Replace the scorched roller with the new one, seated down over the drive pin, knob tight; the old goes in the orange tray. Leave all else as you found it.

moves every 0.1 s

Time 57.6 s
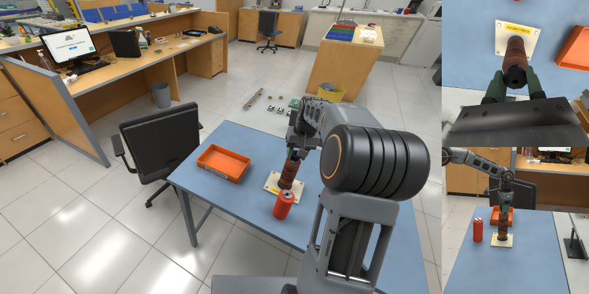C543 R568629374501600500401501515038e550552296

R501500500500445501500
R501500500500445501500
R501500500500445501500
R501500500500446501500
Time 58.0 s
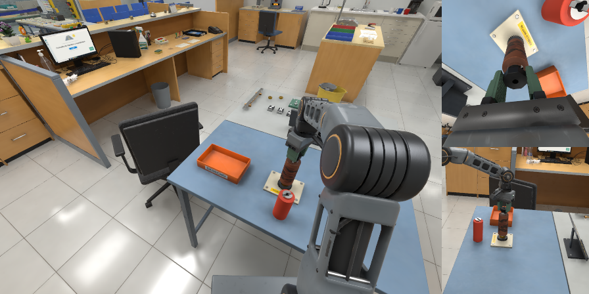C542 R568629374501600500426501433038e550552296

R501500500500446501500
R501500500500445501500
R501500500499446501500
R501500500499446501500
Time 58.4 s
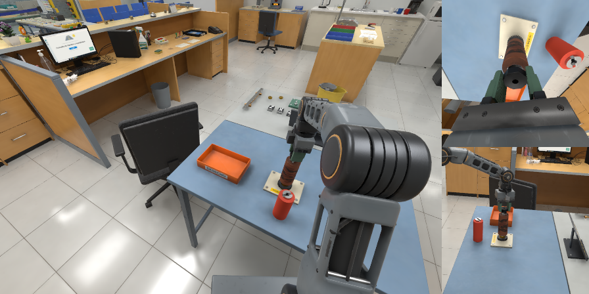C542 R568629374501600501495501400038e550552296

R501500500499446501500
R501500500499445501500
R501500500499446501500
R501500500499445500500
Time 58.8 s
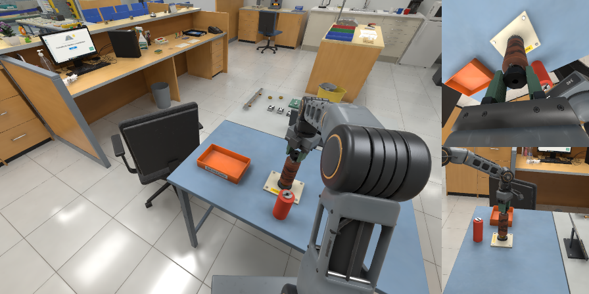C542 R568629374500600500567500426038e550552296

R501500500500449500511
R501500500500468500500
R501500500499487500500
hold
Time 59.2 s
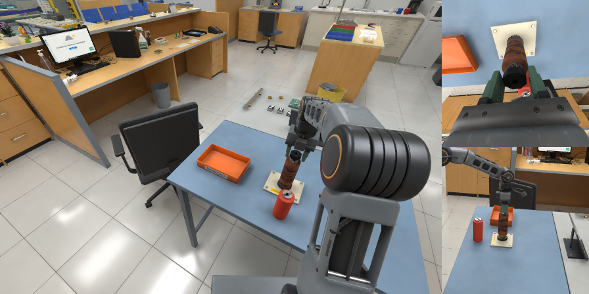C542 R568629374500600500590500457046e550552296

hold
hold
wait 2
R500500500500523500500
R500500500500547500500
